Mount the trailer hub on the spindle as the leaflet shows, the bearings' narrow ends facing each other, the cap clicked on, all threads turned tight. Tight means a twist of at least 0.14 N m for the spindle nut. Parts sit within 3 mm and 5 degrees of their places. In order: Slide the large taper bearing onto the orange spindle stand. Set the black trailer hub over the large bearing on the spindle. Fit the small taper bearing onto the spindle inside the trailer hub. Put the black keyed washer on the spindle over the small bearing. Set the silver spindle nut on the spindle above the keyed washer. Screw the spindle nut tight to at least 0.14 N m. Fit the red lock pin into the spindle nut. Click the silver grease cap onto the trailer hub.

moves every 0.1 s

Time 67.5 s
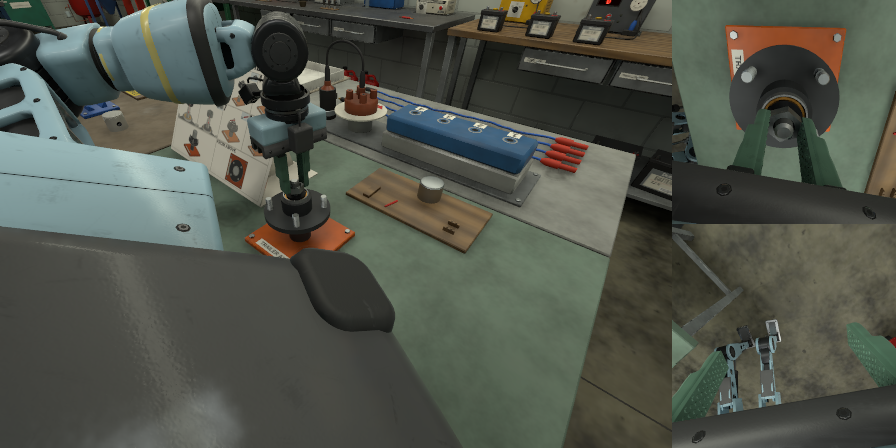C541 R600533191500600500538500408110e556485127 L483576361500600500581500559026e408527344 E567542

hold
hold
L500500500500523500500
L500500500500546500500
L500500500500553500500e500507502
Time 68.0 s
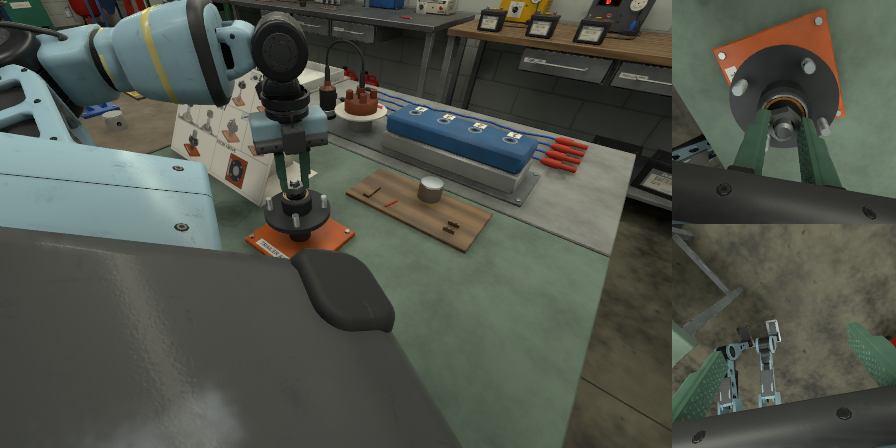C541 R600533191500600500538500408110e556485127 L483576361500600500596500529026e408527344 E567542

L500500500500554500500
L500500500500554500500
L500500500500554500500e501507502
L500500500500554500500
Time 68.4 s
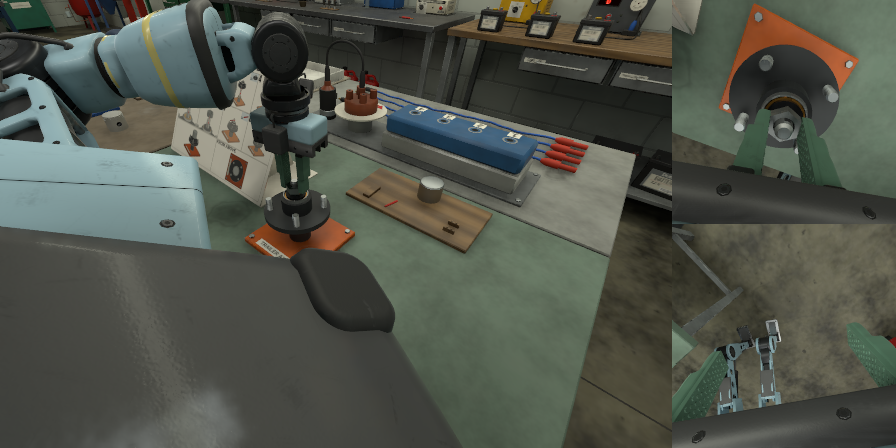C541 R600533191500600500538500408110e556485127 L483576361500600500581500442026e408530345 E567542

L500500500499554500500
L500500500499554500500e499505501
L499500500499554500500
L499500500499554500500
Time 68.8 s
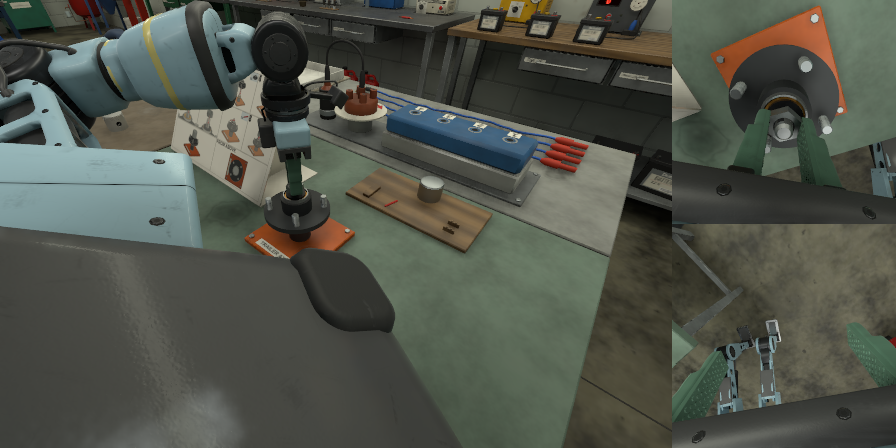C541 R600533191500600500538500408110e556485127 L483576361500600500523500403026e408532346 E567542

L499500500499554500500e500505501
L500500500499554500500
L500500500499554500500
L499500500499554500500e500505501
